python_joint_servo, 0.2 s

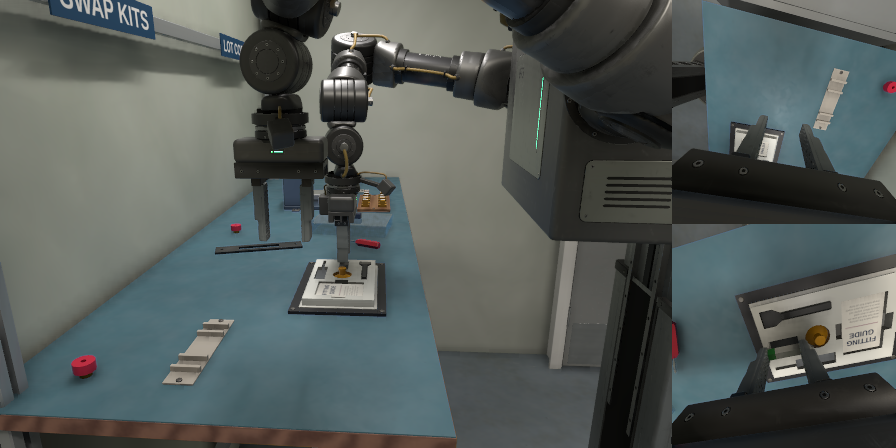R joints 102 14 -112 118 -68 1 7, 429 -107 47, 0 0 -100, -8 100 0, 41. L joints 119 26 -111 119 -71 19 -86, 460 181 173, 0 0 -100, 100 6 0, 45. Torso joints 717. Base. Camera 291 741 344, 17 -95 -27, -98 -17 -2
right.servo_j([1.778, 0.252, -1.948, 2.062, -1.188, 0.024, 0.128])
right.gripper.move(0.041)
left.servo_j([2.083, 0.456, -1.937, 2.070, -1.240, 0.339, -1.494])
left.gripper.move(0.045)
torso.move(0.717)
base.move(0.000, 0.000, 0.000)

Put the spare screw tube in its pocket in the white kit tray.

right.servo_j([1.771, 0.250, -1.952, 2.058, -1.186, 0.017, 0.125])
right.gripper.move(0.038)
